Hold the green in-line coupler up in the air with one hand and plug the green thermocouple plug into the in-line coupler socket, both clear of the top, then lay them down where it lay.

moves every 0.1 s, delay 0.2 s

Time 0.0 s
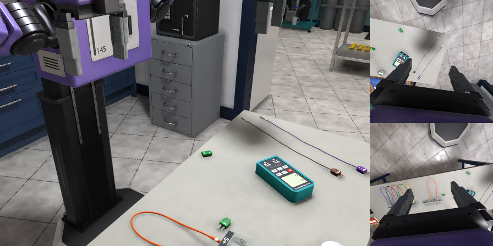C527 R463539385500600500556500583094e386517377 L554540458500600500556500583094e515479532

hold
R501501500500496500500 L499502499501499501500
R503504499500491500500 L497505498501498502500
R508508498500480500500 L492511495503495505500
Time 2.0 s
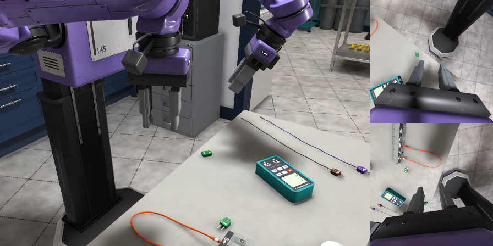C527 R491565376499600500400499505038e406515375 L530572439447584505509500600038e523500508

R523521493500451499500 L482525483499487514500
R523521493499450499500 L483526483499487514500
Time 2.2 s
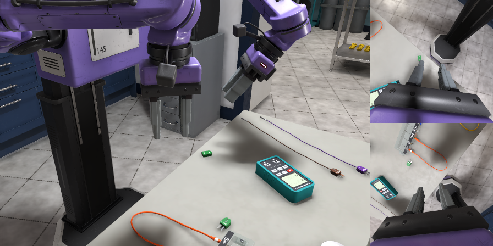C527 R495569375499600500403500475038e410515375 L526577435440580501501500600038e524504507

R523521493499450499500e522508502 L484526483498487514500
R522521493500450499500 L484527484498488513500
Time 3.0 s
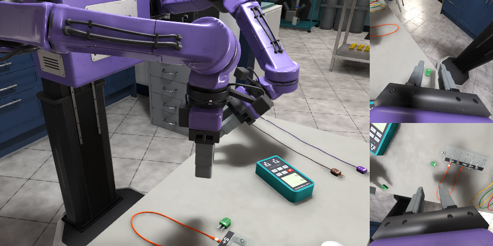C527 R510584370500600500491500400038e426519378 L516597425422559481476500597038e529522503

R519523495499450500500 L500505500
R519527495499455499500
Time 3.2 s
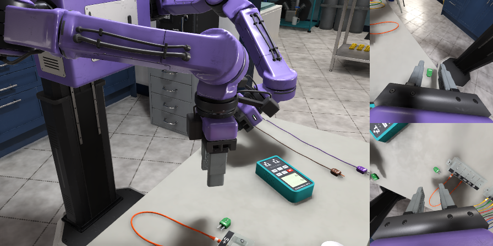C527 R513588369500600501523501403038e430520379 L515600424422559480475500597038e529526502

R519531495500463499500
R515530495500475499500
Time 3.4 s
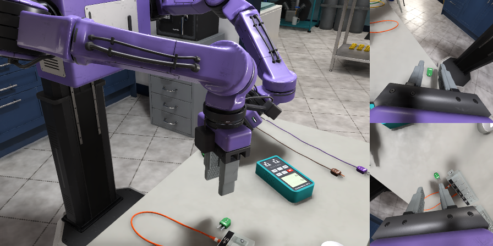C527 R517592368499600500551500414038e434522380 L515601424422559480475500597038e529526502

R510526497500487500500
R505517498
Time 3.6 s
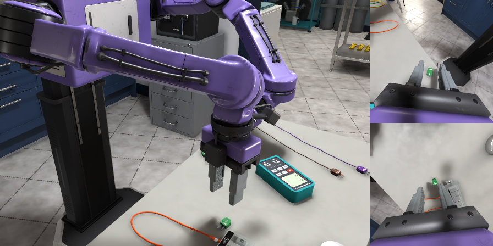C527 R519596367500600500565500424038e438525381 L515601424422559480475500597038e529526502

hold
hold
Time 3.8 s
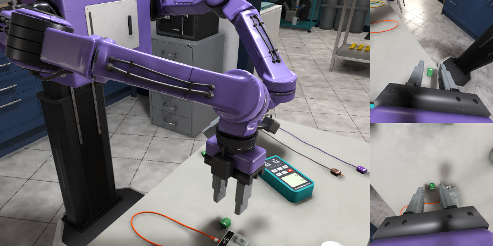C527 R521602366499600500574501432038e441528383 L515601424422559480475500597038e529526502

hold
hold
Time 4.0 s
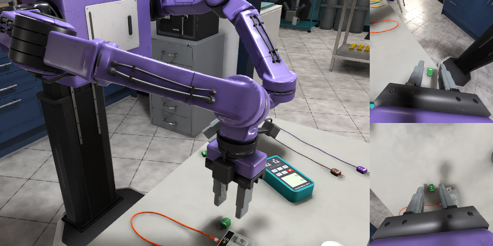C527 R522603366500600500574500432038e442529383 L515601424422559480475500597038e529526502

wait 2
R499502500 L500502501
R499505500 L500506501
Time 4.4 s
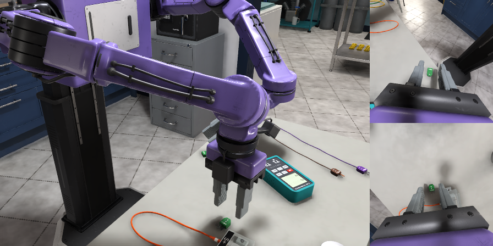C527 R522603366500600500574500432038e442529383 L515601424422559480475500597038e529526502

R499511501 L500511501
R499515501 L500515500
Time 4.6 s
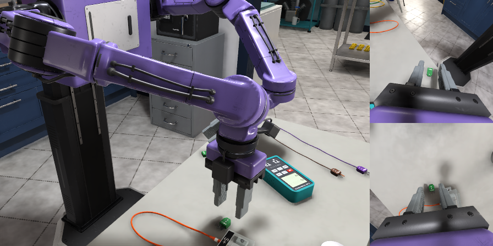C527 R522604366500600500574500432038e442530383 L515601424422559480475500597038e529526502

R499517500 L500517500
R500516500 L500516500500499500500
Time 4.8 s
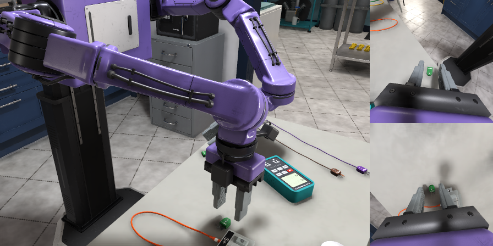C527 R521606366500600500574500432038e442530383 L515603424422559480475500597038e529528502

R500513500 L500512500
R500508501 L500508500
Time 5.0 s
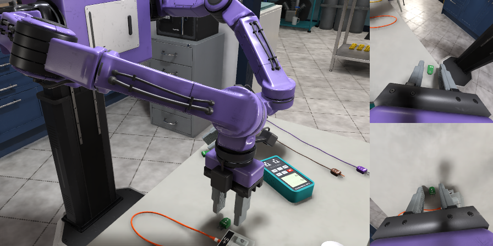C527 R521609366500600500574500432038e442532383 L515606424422559480475500597038e529530501

R500504500
hold
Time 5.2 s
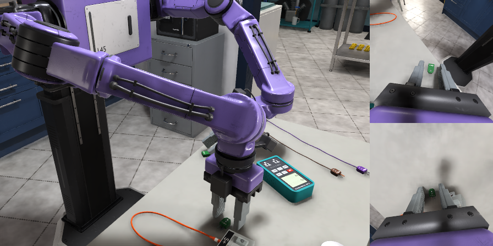C527 R521611366500600500574500432038e442533383 L515608424422559480475500597038e529531501

L500500500
hold
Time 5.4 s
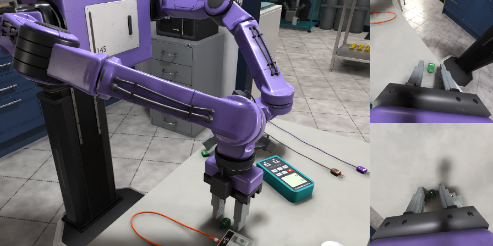C527 R521612366500600500574500432038e443534383 L515609424422559479474500597038e529532501

R500500501500500500462 L500500500500500500462
hold
hold
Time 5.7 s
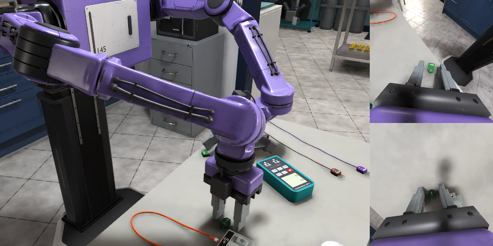C527 R521612366500600500574500432038e443534383 L515609424422559479474500597038e529532501

hold
hold
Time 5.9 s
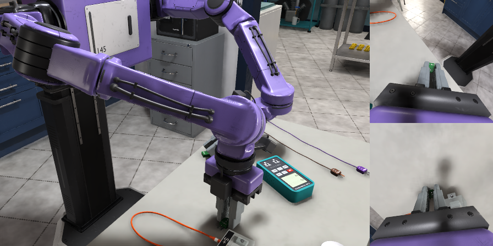C527 R521612366500600500574500432015e443534383 L515609424422559479474500597015e529532501

hold
R499491500 L500495500
R498482500500503500500 L500489499
R495473501500514500500 L500479495500499500500
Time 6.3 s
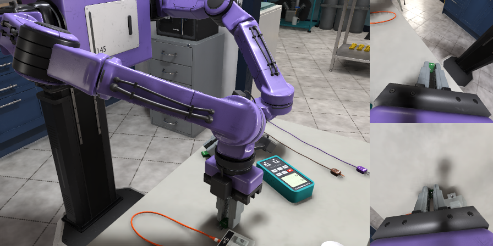C527 R521612366500600500574500432015e443534383 L515609424422559479474500597015e529532501

R492471502500528500500 L500473491500497500500
R490475503500541500500 L500472484500491500500
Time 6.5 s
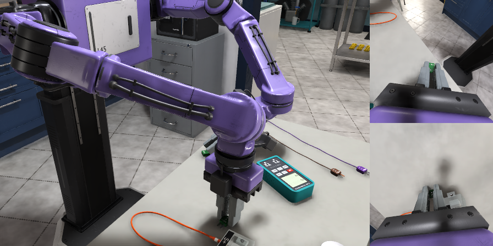C527 R521610366500600500573500432015e442532383 L515608424422559479474500597015e529531501

R491481503500548500500 L500475478499484501500
R491486503500552500500 L501481473499479501500
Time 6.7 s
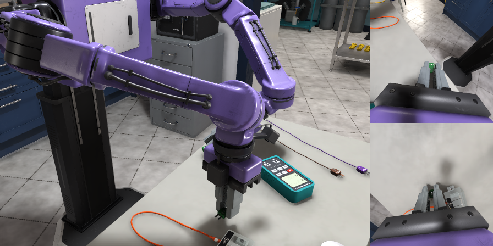C527 R520604367500600500563500422015e440529382 L515603423422559478473500596015e529528501

R492489504500553500500 L502485471499478500500
R492490504500553500500 L502488469500477500500
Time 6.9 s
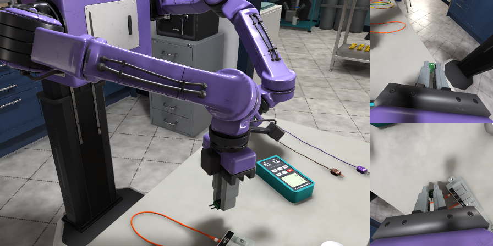C527 R518601367500600500538500408015e437527381 L515599419424559472465500594015e529525502

R492491504500553500500 L502489469500477500500
R491492504500553500500 L502489469500477500500
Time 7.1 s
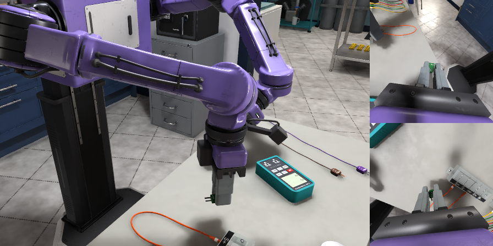C527 R517598368500600500506500400015e435526380 L515596414428558462453500588015e529521503

R491492504500553500500 L503490470500477500500
R491493505501553500500e489501495 L503490472500479500500
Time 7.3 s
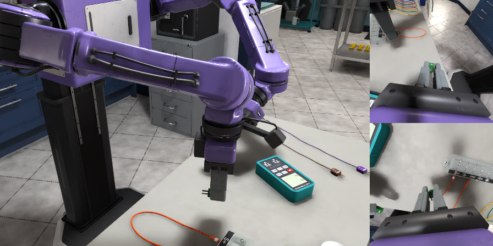C527 R515597368500600500474500403015e434525379 L516594408434559453441500581015e528519503

R492493506501554500500e489504495 L503490477500481499500
R492495506500554500500e492502496 L502492483500486499500
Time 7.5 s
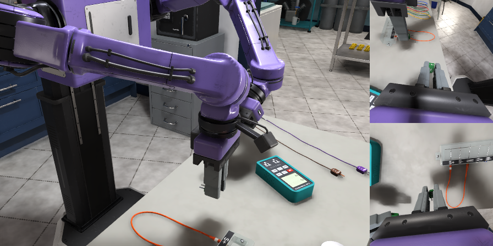C527 R514596369500600500444500417015e432525379 L516592403441559444431500572015e527516502

R493495507500554500500e493500497 L502493489500490499500
R493496508500553500500e492500497
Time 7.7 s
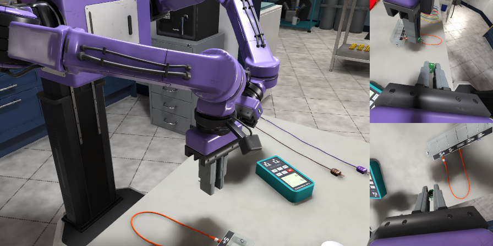C527 R512594370500600500421500439015e430525378 L517590399448559437423499563015e525514502

R493496508500553500500
R493496509500553501500
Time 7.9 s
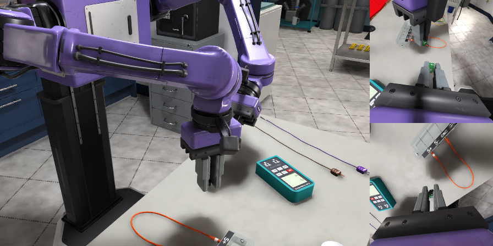C527 R511594371500600500405500469015e428525377 L517589396453559434418500558015e524512502

R493497512501552501500
R496497522501541500500
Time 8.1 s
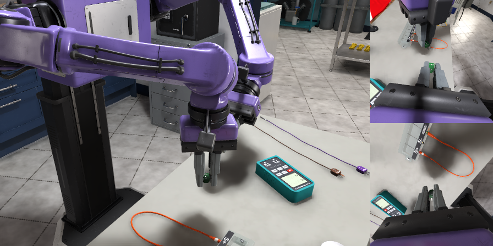C527 R510593373500600500400501501015e427526376 L517588396455559433417500556015e524512502

R500497530500528500500 L500500500
R504498531500515500500
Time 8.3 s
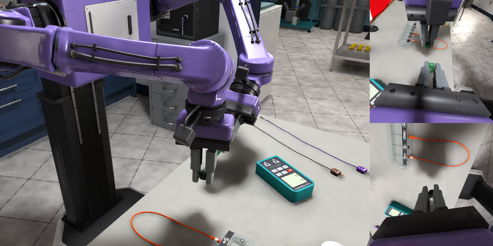C527 R508592374500600500405500532015e425526376 L517588396455559433417500556015e524512502

R507498524
hold
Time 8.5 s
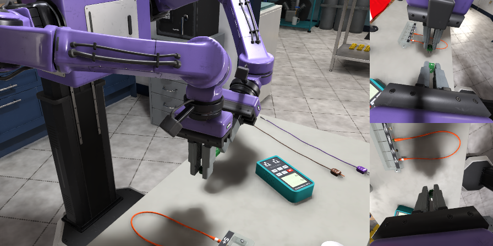C527 R508592379500600500414500551015e425526376 L517589396455559433417500556015e524512502

R503500505
hold
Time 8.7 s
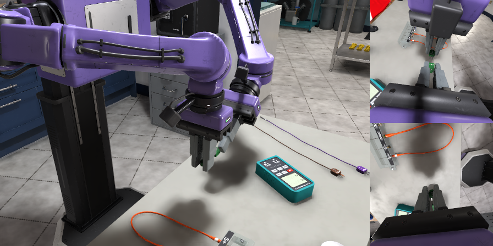C527 R509591384500600500417500556015e427526376 L517588396455559433417500556015e524512502

hold
hold
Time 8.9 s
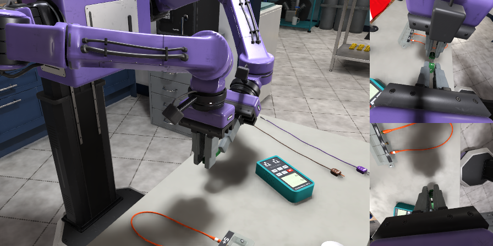C527 R510591385500600500417500556015e427526377 L517589396455559433417500556015e524512502

hold
hold
hold
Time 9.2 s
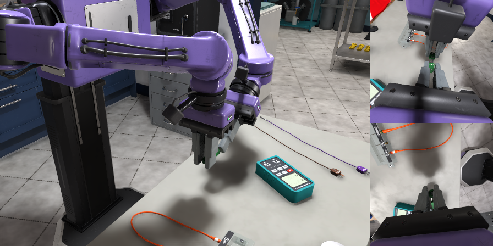C527 R510591385500600500417500556015e427526377 L517589396455559433417500556015e524512501

hold
R499500501499501500500
R499500501498501500500
R500500501
R501499501
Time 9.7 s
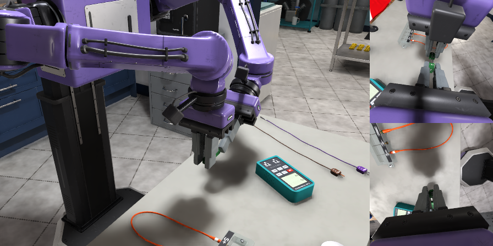C527 R510591385500600500417500556015e427526377 L517589396455559433417500556015e524512502

R501499502
R501500502
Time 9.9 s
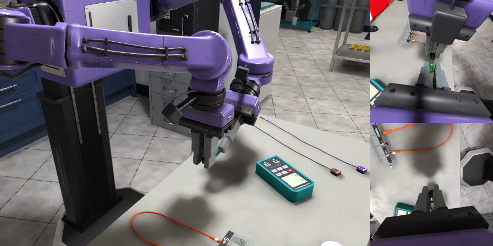C527 R510591386500600499418501557015e427525377 L517589396455559433417500556015e524512502

R501500503
R501500503
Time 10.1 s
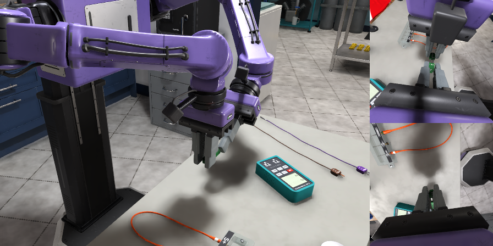C527 R510591386500600498418501557015e428525377 L517589396455559433417500556015e524512502

R502500503
hold
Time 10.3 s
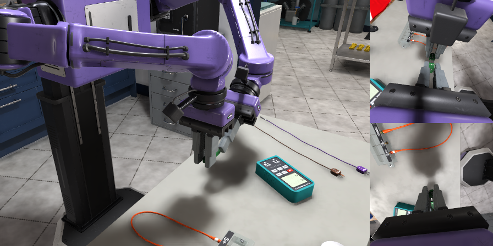C527 R510591386500600498418501557015e428525377 L517589396455559433417500556015e524512502

R501500502
hold
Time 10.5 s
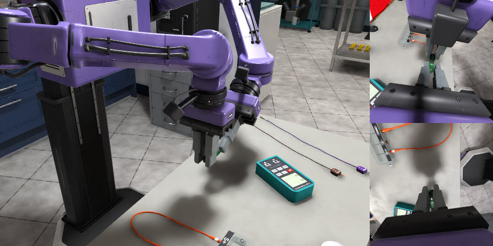C527 R511591387500600498418501557015e428525377 L517589396455559433417500556015e524512502

hold
R502500503500500501500
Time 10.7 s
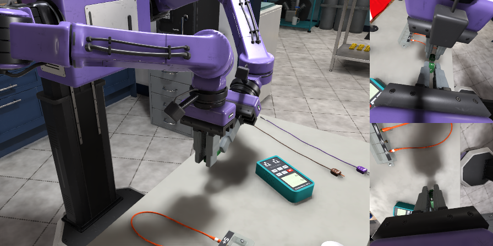C527 R511591387500600498418501557015e428525377 L517589396455559433417500556015e524512502

R503500505499500501500
R504500506
R504500507 L499499499499500501500
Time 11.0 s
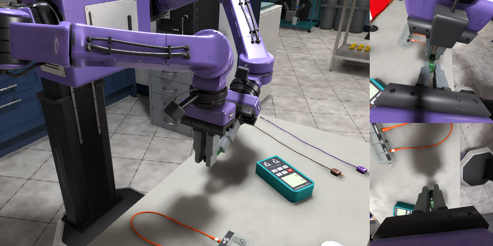C527 R511591387500600498418501557015e429525377 L517589396455559433417500556015e524512502

R504500507
R505500508502500499500
